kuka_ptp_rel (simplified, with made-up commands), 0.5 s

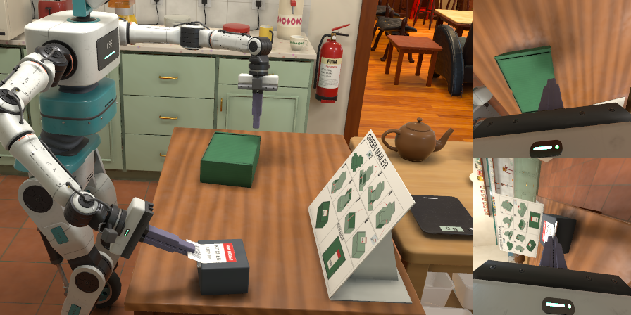R joints 61 88 -98 69 17 34 -23, 522 -606 891, 87 23 -44, -43 -11 -90, 0. L joints 89 12 -83 48 92 -87 -55, 618 79 950, 3 -17 -98, 100 -2 4, 0. Torso joints 363. Base. Camera 722 -1664 1614, -9 91 -41, 99 12 5

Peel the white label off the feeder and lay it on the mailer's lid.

R: PTP_REL {A1 -0.78, A2 8.13, A3 1.30, A4 6.49, A5 -1.91, A6 1.45, A7 0.85}
L: PTP_REL {A1 -0.09, A2 0.48, A3 0.08, A4 0.64, A5 0.00, A6 0.13, A7 0.13}
SET_base({forward 0.2, left 0.0, turn_left 0.01})
